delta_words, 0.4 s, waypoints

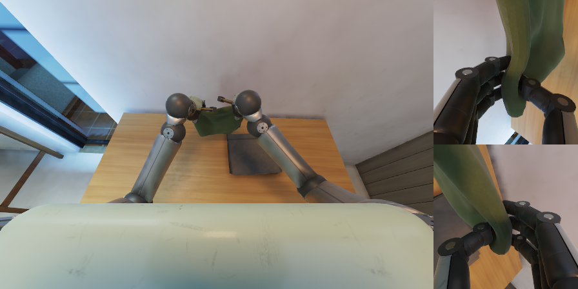R 98 490 475, 2 75 66, 22 -65 73, 6, tips 0 -16 143, 23 2 146, 0 8 146, -23 -1 144. L -82 490 462, 13 75 65, -13 67 -74, 6, tips 0 18 143, 23 1 146, 0 -5 147, -23 -3 145. Base. Head 0 60. Camera 797, 0 87 50, 100 0 0

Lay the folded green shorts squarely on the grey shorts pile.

R right 1 tipaway 0 close 6t500522489i500488494m500487494r500491495 L right 0 tipaway 0 close 6t500478491i500513493m500516493r500511495 B496388501 E500500
